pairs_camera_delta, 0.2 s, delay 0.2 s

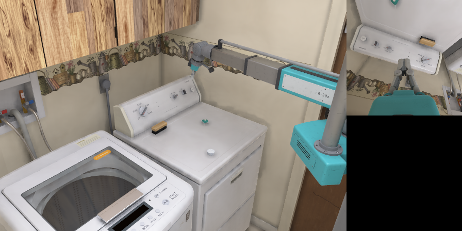R 108 -218 1818, -20 69 70, -38 60 -70, 0. Camera 1935, 1 -88 -48

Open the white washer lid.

position x=-72 y=+31 z=-66 rotation rx=+5.3 ry=-13.3 rz=-9.6 grip=+1
